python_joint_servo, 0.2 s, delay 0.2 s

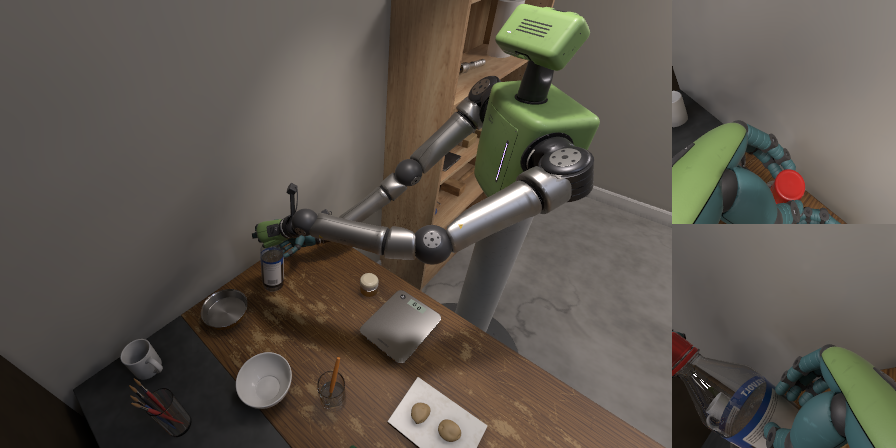R joints 46 -8 -26 17 19 25 83, 785 6 114, 61 79 -7, 79 -61 1, 31, tips 16 25 124, 21 70 125, 4 72 125, -13 73 122, -28 70 109. L joints 68 14 -62 47 69 -37 44, 797 33 243, 9 -66 -74, -99 -13 -1, 27, tips 14 -25 124, 23 -66 125, 6 -68 124, -10 -43 56, -22 -42 51. Camera 621 888 1012, -3 -75 -67, -100 8 -5
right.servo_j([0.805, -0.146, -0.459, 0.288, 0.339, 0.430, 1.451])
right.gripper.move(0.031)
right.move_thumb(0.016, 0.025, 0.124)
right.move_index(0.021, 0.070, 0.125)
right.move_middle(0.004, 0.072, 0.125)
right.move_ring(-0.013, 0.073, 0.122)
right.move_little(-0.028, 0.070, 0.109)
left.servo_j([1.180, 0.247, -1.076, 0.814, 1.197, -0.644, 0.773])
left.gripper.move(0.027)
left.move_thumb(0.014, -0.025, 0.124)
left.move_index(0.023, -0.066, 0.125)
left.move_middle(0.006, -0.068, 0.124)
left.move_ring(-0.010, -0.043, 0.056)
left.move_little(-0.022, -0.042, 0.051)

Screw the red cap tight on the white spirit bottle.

right.servo_j([0.808, -0.149, -0.464, 0.286, 0.336, 0.430, 1.455])
right.gripper.move(0.006)
right.move_thumb(0.016, 0.034, 0.122)
right.move_index(0.020, 0.062, 0.124)
right.move_middle(0.004, 0.066, 0.125)
right.move_ring(-0.013, 0.071, 0.122)
right.move_little(-0.028, 0.066, 0.109)
left.servo_j([1.182, 0.236, -1.063, 0.790, 1.244, -0.653, 0.709])
left.gripper.move(0.012)
left.move_thumb(0.019, -0.061, 0.109)
left.move_index(0.021, -0.048, 0.118)
left.move_middle(0.006, -0.052, 0.119)
